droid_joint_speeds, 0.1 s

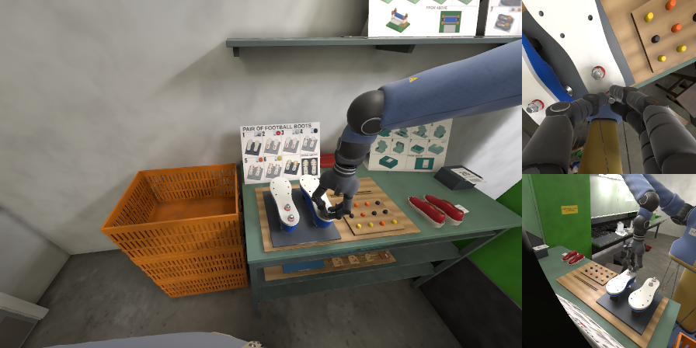R joints 125 23 -121 126 -59 16 -79, 588 -47 149, 0 1 -100, -3 -100 -1, 3, tips 0 -14 176, 15 9 177, -15 13 177. Torso joints 663. Base. Camera 136 28 639, 72 29 -64, 37 -93 0

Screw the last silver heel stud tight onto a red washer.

[-0.11, 0.06, 0.10, 0.00, -0.09, -0.06, 1.84, 1.00, 0.000, 0.000, 0.000, 0.000, 0.000, 0.000, 0.000, 0.000, 0.000, 0.011, 0.000, 0.000, 0.00]
